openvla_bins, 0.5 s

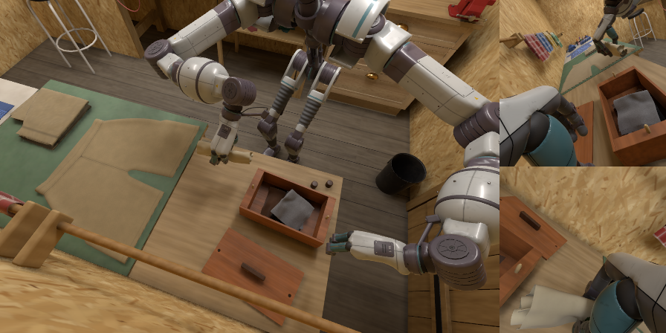R -94 -29 860, -13 46 88, -45 76 -46, 5, tips 21 38 152, 30 61 154, 6 66 153. L 274 238 676, -18 43 88, 96 28 6, 44, tips 21 -26 153, 30 -90 155, 6 -90 154. Camera 1690, 2 -48 -88

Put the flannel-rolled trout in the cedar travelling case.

154 139 100 113 127 135 0 128 128 128 128 128 128 128 128 128 128 128 128 128 128 128 95 128 128 128 128 128 128 128 128 128
